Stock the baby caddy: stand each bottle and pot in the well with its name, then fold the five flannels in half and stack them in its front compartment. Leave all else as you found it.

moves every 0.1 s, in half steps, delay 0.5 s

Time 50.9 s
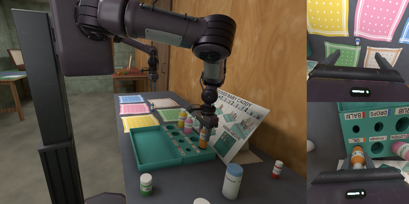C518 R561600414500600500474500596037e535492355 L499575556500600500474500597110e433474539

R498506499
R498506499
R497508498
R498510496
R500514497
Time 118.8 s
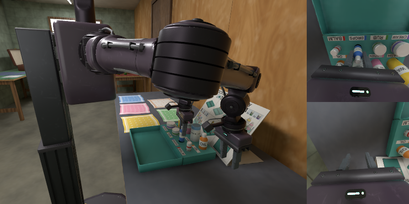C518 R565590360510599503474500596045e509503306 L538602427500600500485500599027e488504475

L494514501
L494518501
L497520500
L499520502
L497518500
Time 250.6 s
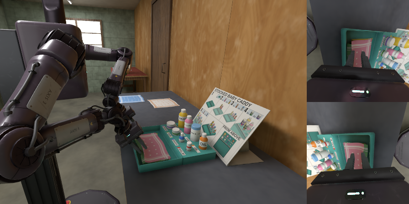C518 R489605398552584515419554478020e429545310 L476605446553583515580445523020e453508497

R538472581498500516503 L536474580496498515503e453468560
R536474580496498515500 L535474579496498515500e456470549
R538474578496498515503 L535472579495500516504e461476540
R538472581496500515500 L538472581495498516500
R538472581496498515504 L538474581496498515503
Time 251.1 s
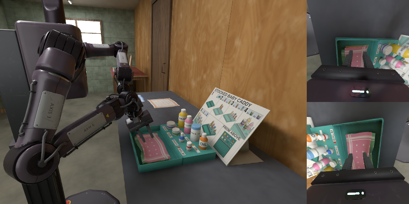C518 R497597414535593510410536474032e428568336 L483597461536593510589463526031e443498518

R539474579496498515500 L539474579496500515500
R539474579496500515503 L536474577496500515504
R539472579496500515500 L538472578496498515500
R537474575497498513503 L534474576496498515500
R535476569499498512500 L532476569497498513500e519488479
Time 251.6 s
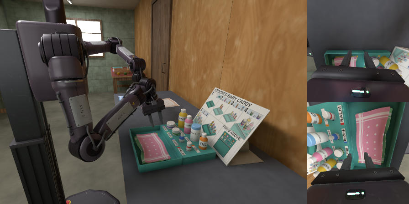C518 R508590436520598506406521472042e447575368 L494590484521598506593478528041e433491528

R530478559499500512500 L527478560497498510504
R524482547498500509500 L523480549498500509500
R517486536498500506500 L517486536499500507500
R511490524500500503500 L511490521499498504500
R506492512502500501503 L504492511
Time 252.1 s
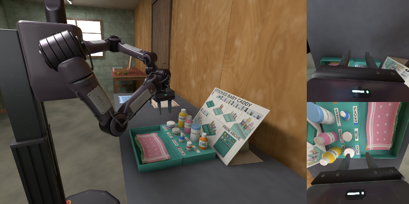C518 R519583458506600502405507470048e462566394 L504583505507600502595493530045e433488526

hold
hold
hold
hold
hold
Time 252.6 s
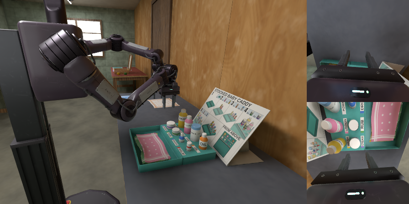C518 R523580468500600500405500470048e467558405 L509580515501600500595499531049e437488523

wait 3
R502498494 L498498496
L499500494
R501500496
L498498496
hold
hold
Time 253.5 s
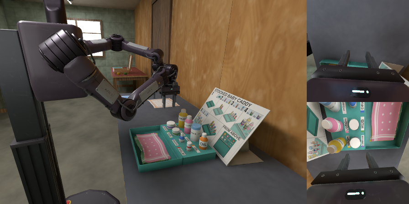C518 R523580468500600501405501470051e467558404 L509580515501600500595499531049e437488523

B501502500
B504507500
B507514500
B511522500
B515530501
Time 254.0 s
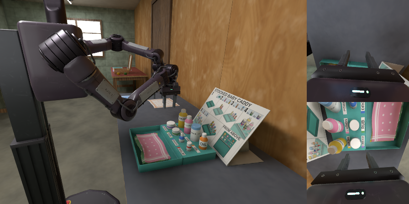C518 R524580467500600501405501470051e467559404 L509580514501600500595499531049e437488522

B519536501
B522542501
B525547501
B527552502
B529555502
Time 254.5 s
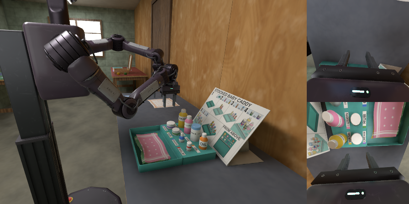C518 R524580477500600501405501470051e467558415 L509580524501600501595499531049e437488533

B530558501
B531560501
B532561502
B532561502
B531560502
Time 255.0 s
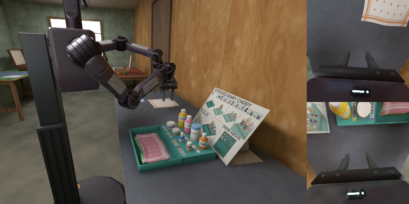C518 R525580508500600501405501469051e468558446 L510580555501600500595499531049e438488563

B530558501
B528555501
B526551501
B524547501
B522542501
